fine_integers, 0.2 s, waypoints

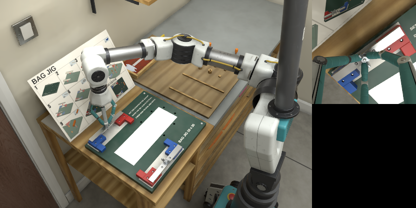R 642 166 57, 1 1 -100, -96 -29 -1, 10, tips 0 -11 198, 13 4 200, -8 6 197. Base. Camera 56 705 1004, 36 -57 -73, -85 -53 -1
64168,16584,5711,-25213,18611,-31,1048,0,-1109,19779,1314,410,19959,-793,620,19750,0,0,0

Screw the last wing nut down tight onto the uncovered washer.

64210,16470,5703,-19864,24253,-41,0,0,182,19285,-1386,-289,18959,480,-484,19156,5,3,-1
